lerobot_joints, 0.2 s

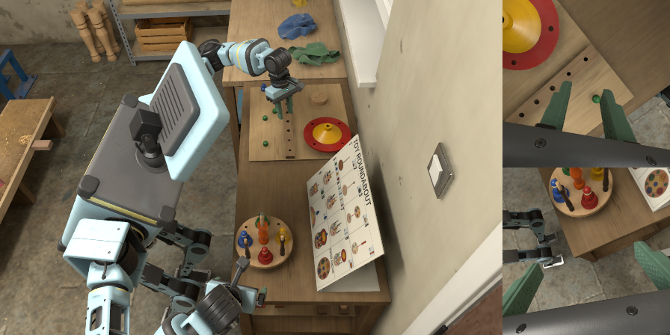R joints 124 76 -65 118 124 -87 -36, 412 -280 256, 4 54 -84, 100 -9 -1, 110. L joints 142 78 -90 110 103 -94 -12, 464 404 204, 14 -15 -98, -72 -70 1, 36. Torso joints 316. Base. Camera 550 -625 1190, -14 61 -78, 99 14 -6
{"right_j1.pos": 124.1, "right_j2.pos": 76.4, "right_j3.pos": -64.6, "right_j4.pos": 118.3, "right_j5.pos": 124.4, "right_j6.pos": -87.0, "right_j7.pos": -36.1, "right_grip.pos": 100, "left_j1.pos": 141.7, "left_j2.pos": 78.2, "left_j3.pos": -90.4, "left_j4.pos": 109.8, "left_j5.pos": 103.0, "left_j6.pos": -94.0, "left_j7.pos": -12.2, "left_grip.pos": 32, "t1.pos": 316.0, "forward.pos": 0.0, "left.pos": 0.0, "turn_left.pos": 0.0}

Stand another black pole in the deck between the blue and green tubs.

{"right_j1.pos": 124.1, "right_j2.pos": 76.3, "right_j3.pos": -64.6, "right_j4.pos": 118.3, "right_j5.pos": 124.4, "right_j6.pos": -87.1, "right_j7.pos": -36.1, "right_grip.pos": 100, "left_j1.pos": 140.6, "left_j2.pos": 82.4, "left_j3.pos": -89.0, "left_j4.pos": 105.0, "left_j5.pos": 101.6, "left_j6.pos": -96.0, "left_j7.pos": -18.1, "left_grip.pos": 32, "t1.pos": 316.0, "forward.pos": -0.1, "left.pos": 0.2, "turn_left.pos": 0.0}
